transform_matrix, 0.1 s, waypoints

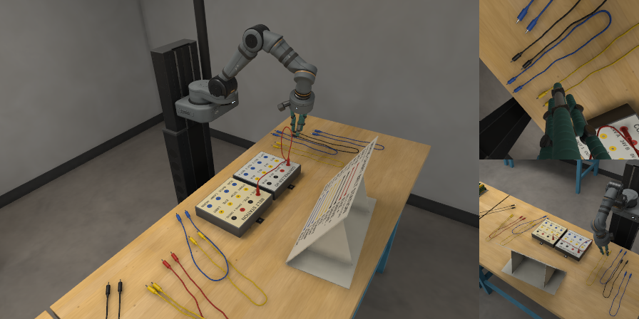R 549 67 110, -18 22 -96, 98 10 -16, 24. Base. Camera 1135 -1095 832, -52 65 -56, 80 59 -5
matrix: -0.061 0.981 -0.183 0.549 0.971 0.101 0.216 0.067 0.230 -0.164 -0.959 0.110; gripper: 0.024
base: 0.000 0.000 0.000

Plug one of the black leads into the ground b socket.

matrix: -0.017 0.959 -0.281 0.549 0.996 0.042 0.083 0.133 0.092 -0.279 -0.956 0.081
